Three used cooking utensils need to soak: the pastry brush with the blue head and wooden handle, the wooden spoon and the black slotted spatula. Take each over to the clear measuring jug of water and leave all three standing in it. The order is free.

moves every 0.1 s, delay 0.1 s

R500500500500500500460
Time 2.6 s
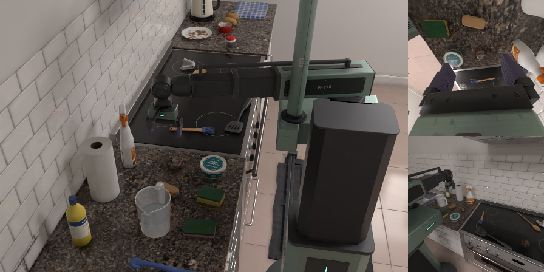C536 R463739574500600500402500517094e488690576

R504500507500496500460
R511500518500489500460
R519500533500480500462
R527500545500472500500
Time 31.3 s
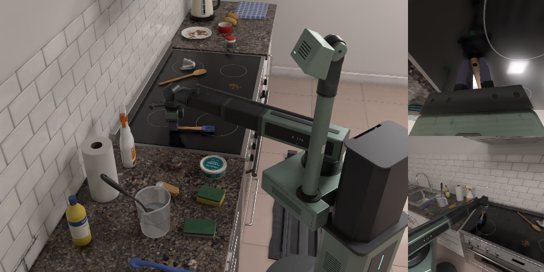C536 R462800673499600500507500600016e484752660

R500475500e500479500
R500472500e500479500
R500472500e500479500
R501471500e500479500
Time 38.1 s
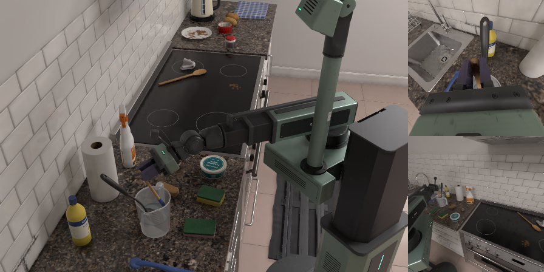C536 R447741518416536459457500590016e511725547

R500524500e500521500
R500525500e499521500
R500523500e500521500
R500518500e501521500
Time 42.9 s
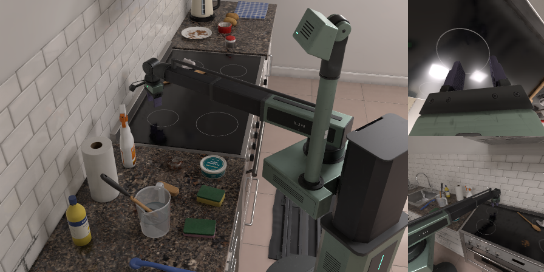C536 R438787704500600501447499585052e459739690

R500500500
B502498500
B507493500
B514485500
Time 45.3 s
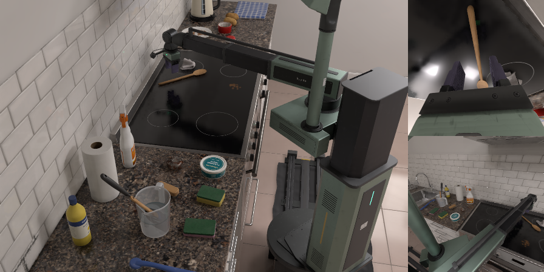C536 R455787788500600501447499585052e475739773

hold
R500501500
R500506500e500506500
R500513500e500513500
R500521500e500519500
R500526500e500521500
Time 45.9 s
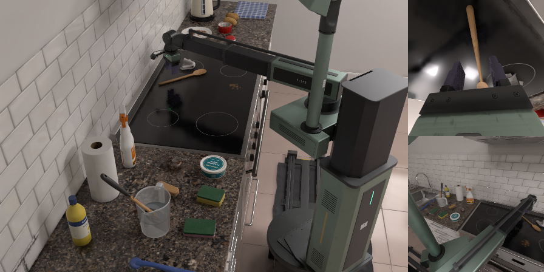C536 R455791788500600501447499585052e475744774

R500528500e500522500
R500528500e500522500
R500524500e500521500
R500517500e500517500
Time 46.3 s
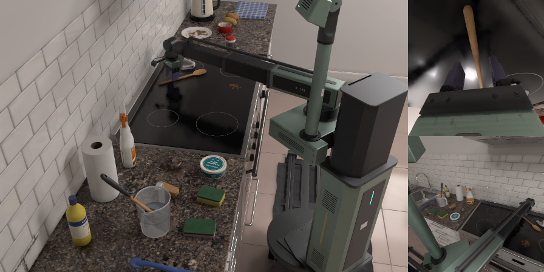C536 R455801788500600501447499585052e475754774

hold
hold
hold
hold
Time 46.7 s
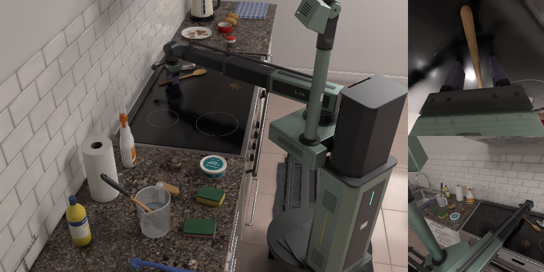C536 R455805788500600501447499585052e475756774

hold
R500500500500500500460
R500500500500500500460
R500500500500500500460
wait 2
R500500500500500500464
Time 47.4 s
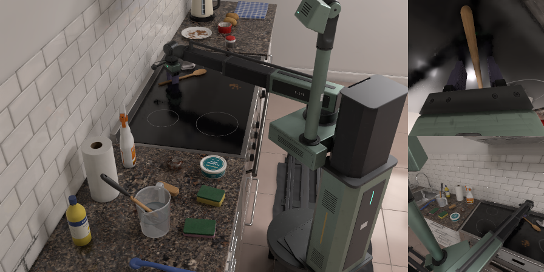C536 R455805788500600501447499585029e475756774

hold
hold
hold
hold
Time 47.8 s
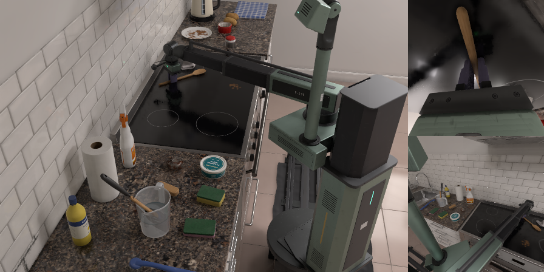C536 R455805788500600501447499585011e475756774

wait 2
R500499500
R500496500e500496500
R500491500e500491500
R500486500e500486500
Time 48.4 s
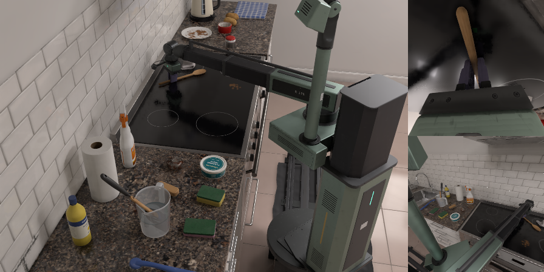C536 R455803788500600500447499585011e475754774

R500481500e500482500
R500477500e500479500
R500473500e500478500
R500471500e500478500
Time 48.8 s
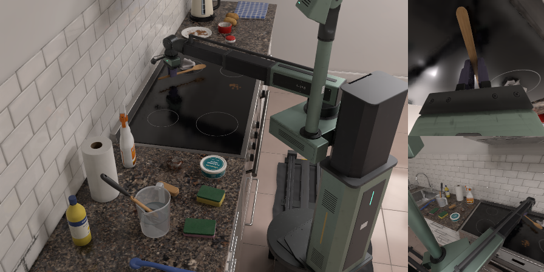C536 R455793788500600500447499585011e475745774

R500472500e500479500
R500472500e500479500
R500472500e500479500
R500471500e500479500
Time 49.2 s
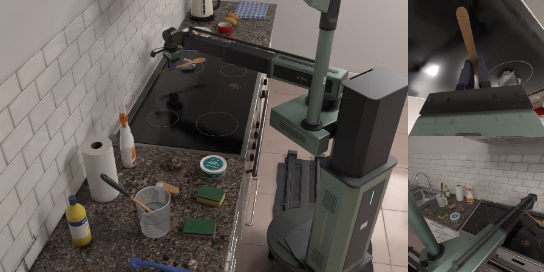C536 R455783788500600501447499585011e475735774

R500471500e500479500
R500472500e500479500
R500472500e500479500
R500472500e500479500
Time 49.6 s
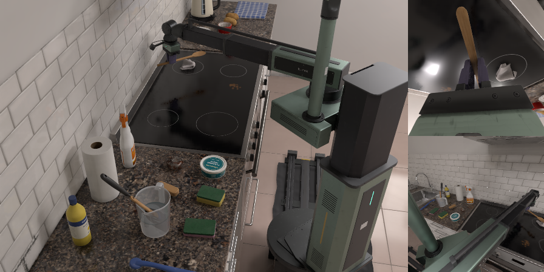C536 R455773788500600501447499585011e475725774

R500472500e500479500
R500472500e500479500
R500471500e500479500
R500472500e500479500
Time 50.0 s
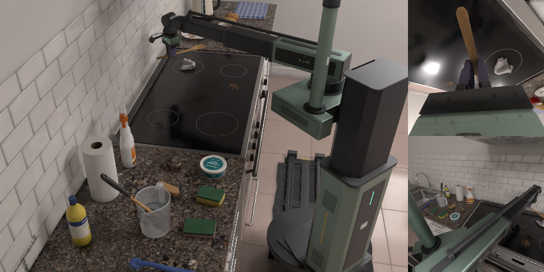C536 R455763788500600501447499585011e475715774

R500472500e500479500
R500471500e500479500
R500472500e500479500
R500473500e500479500
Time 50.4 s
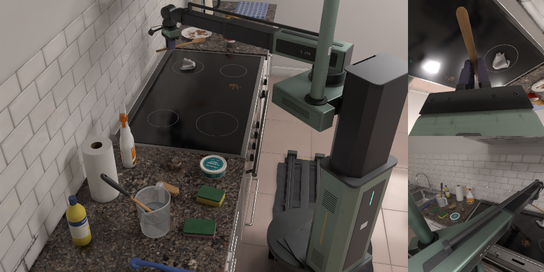C536 R455753788500600501447499585011e475705774

R500476500e500479500
R500482500e500482500
R500489500e500489500
hold
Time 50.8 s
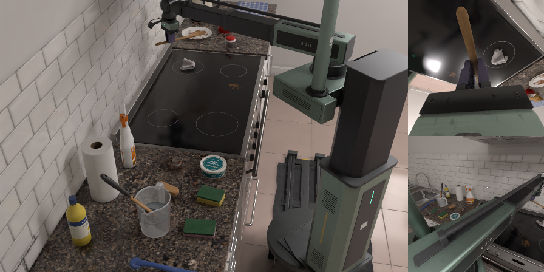C536 R455746788500600500447499585011e475697774

hold
hold
hold
R502500486500499500500
R503500470500497500500
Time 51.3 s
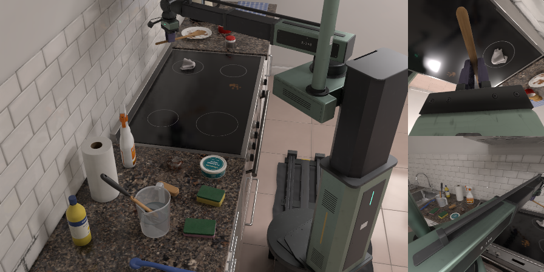C536 R455746788500600500447499585011e476697771

R505499455500495500500
R505500445499494499500
R506500440500493499500
R506500439500492500500
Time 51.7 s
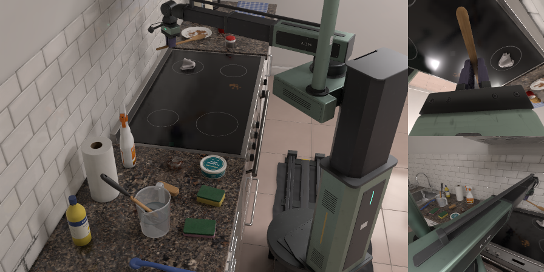C536 R457746766500600500440500580011e479697750

R505500439499493501500
R502500439499493502500
R499500440500493503500
R496499439500494505500
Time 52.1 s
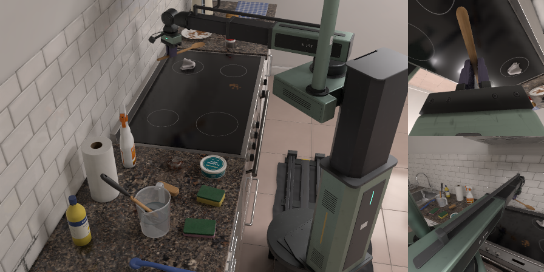C536 R459746739498600500431498573011e483697726

R492499440499496508500
R489498440498497510500
R487498440497497511500
R486497440497498512500
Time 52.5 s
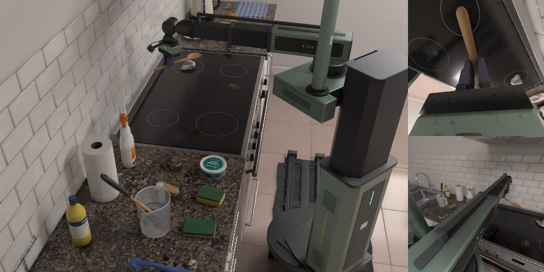C536 R455745712485599498428490568011e487697703

R487495440496498512500
R487494439495497511500
R488494439495497511500
R488493440495498511500
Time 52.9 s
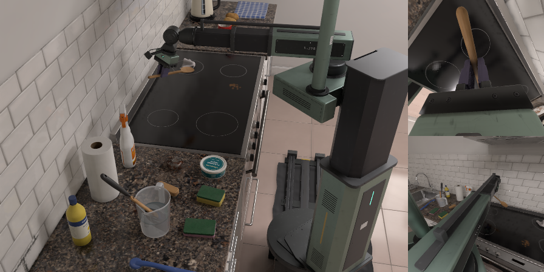C536 R449743685469595492427482566011e490697683

R490492439494498510500
R491492439493498510500
R491491439493498509500
R492491438492497509500
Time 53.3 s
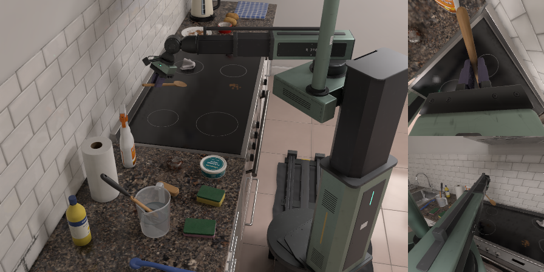C536 R446740658456588483429477566011e492697664

R493490438492497509500
R494489439492498508500
R495489439491498508500
R496488439491498507500
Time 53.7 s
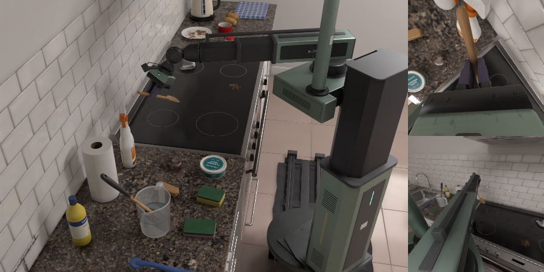C536 R443736630446579471429476566011e494697645

R496488439491498507500
R497487438490498507500
R498487439490498506500
R499486439489498506500
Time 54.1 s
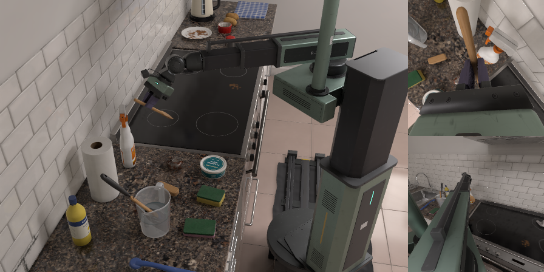C536 R442730603440569459430478568011e496697627

R500486438489498506500
R500486439489498505500
R501485439489498504500
R501485439488499504500
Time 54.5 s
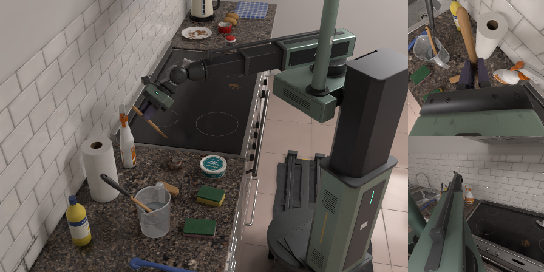C536 R443725575437557448429484569011e497697608

R502485439488499504500
R503485439488499503500
R504485440489498503500
R505487440490498503500
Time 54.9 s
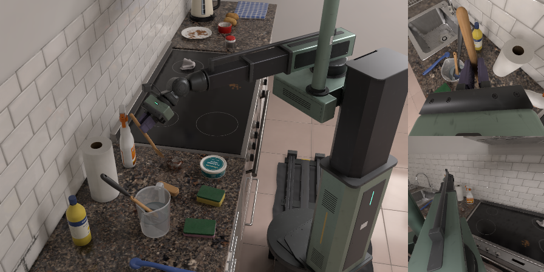C536 R444718548435544438429493570011e498697589

R506489439492497502500
R507492440493496501500
R507494448495496500500
R507496458497496500500
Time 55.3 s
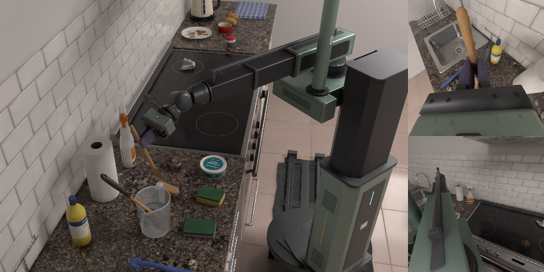C536 R448714522438536430425499567011e498697569

R505498471499497500500
R503499482500498500500
R502500491
hold
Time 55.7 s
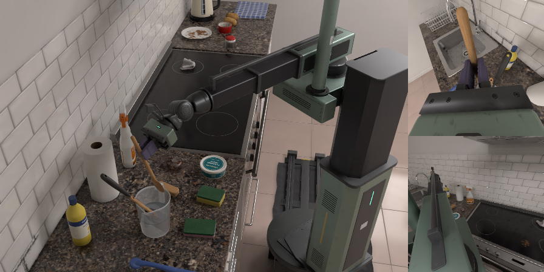C536 R450714510440534428423500564011e499697561

hold
hold
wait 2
R500503500e500504501
R500510500e500511501
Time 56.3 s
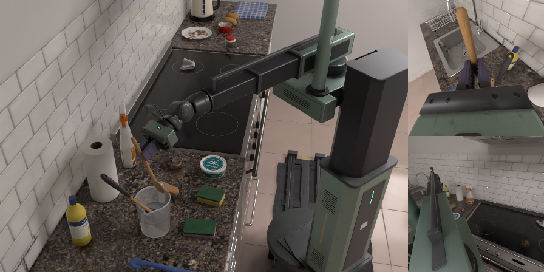C536 R450714510440534428423500564011e499697561

R500517500e500517501
R499523500e499520500
R500528500e499522499
R500527500e499522500
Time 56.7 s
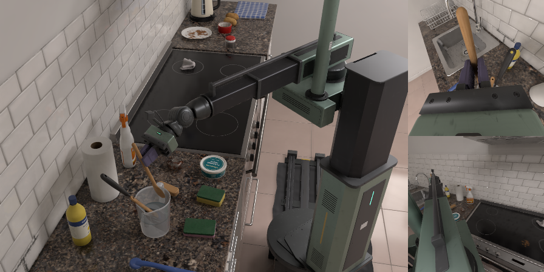C536 R450722510441535428423500564011e498706561

R500525500e500521500
R500525500e500521500
R500523500e500521501
R500524500e500521500
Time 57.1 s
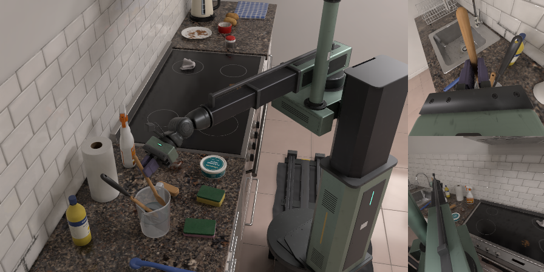C536 R450732510441536428423500564011e498716561

R500524501e500521500
R500524500e500521500
R500522500e500521500
R500518500e501521501
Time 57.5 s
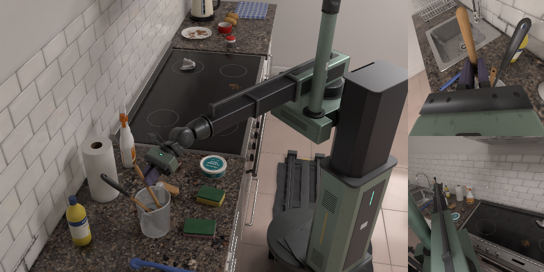C536 R450742510441536428423500564011e498726561

R500510500499500501500e500513501
R500503500e500504501
hold
hold
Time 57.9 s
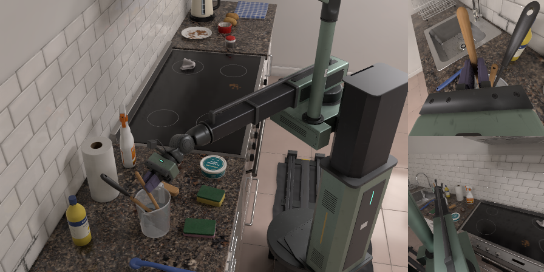C536 R450746510440534427423500564011e499729562

hold
hold
hold
hold
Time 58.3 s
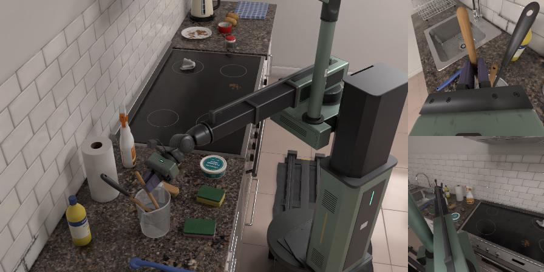C536 R450746510440534427423500564011e499729562

hold
R500500500500500500540
R501500501500500500540
R501500501500500500540
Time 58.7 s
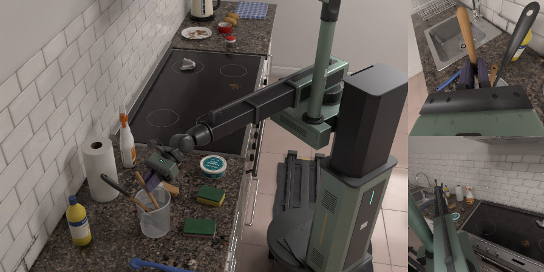C536 R450746510440534427423500564011e499729562

R500500500500500500540
R500500500500500500533
R500500500
hold
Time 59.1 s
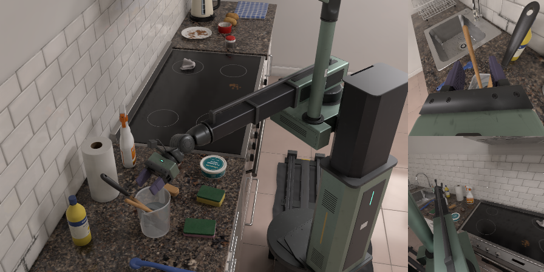C536 R450746511440534427423500564056e499729562

hold
hold
R501500501
R504500506
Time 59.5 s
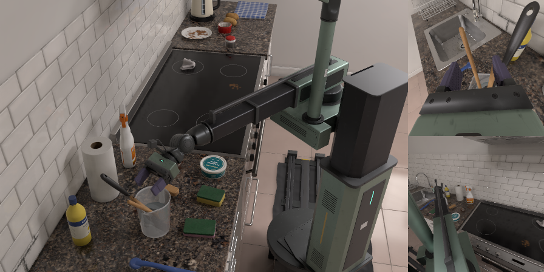C536 R450746511440534427423500564062e499729562

R509500512
R516500521500501500500
R524500532
R528500538500502500500
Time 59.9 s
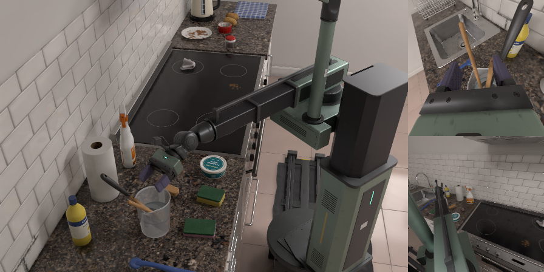C536 R456746518440534428423500564062e506729571

R529500539500502500500
R527500536500502500500
R522500531
R516500523500501500500
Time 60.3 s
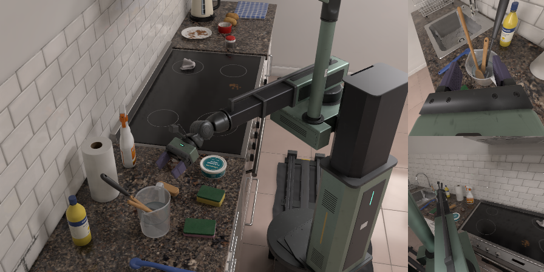C536 R468746535438534430425500566062e520729586

R511501515
R506501508
R502500503
hold
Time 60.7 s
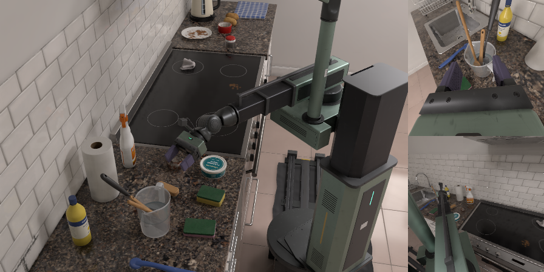C536 R472746541437534430426500567062e523729590

hold
hold
hold
hold
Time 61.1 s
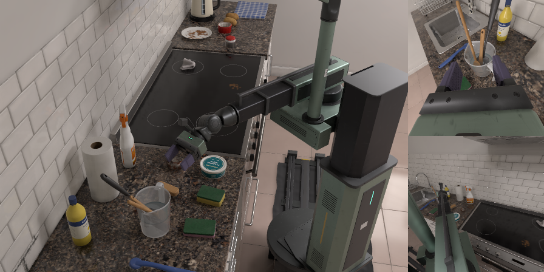C536 R472746541437534430426500567062e523729590

hold
hold
hold
hold
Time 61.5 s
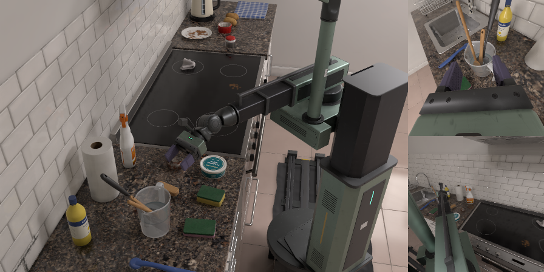C536 R472746541437534430426500567062e523729590

hold
hold
hold
hold
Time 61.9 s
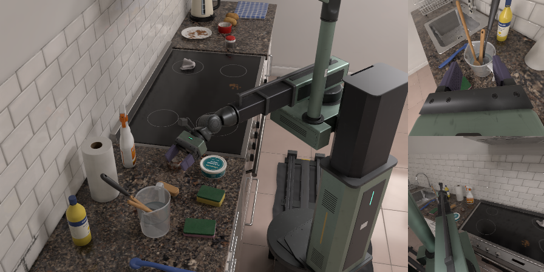C536 R472746541437534430426500567062e523729590

hold
hold
hold
hold
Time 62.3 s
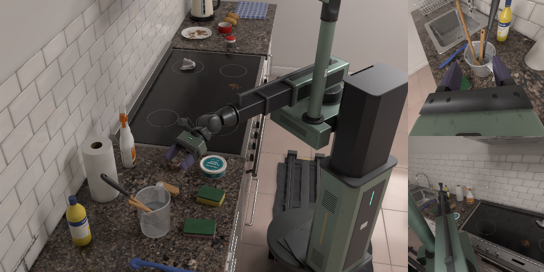C536 R472746541437534430426500567062e523729590

done
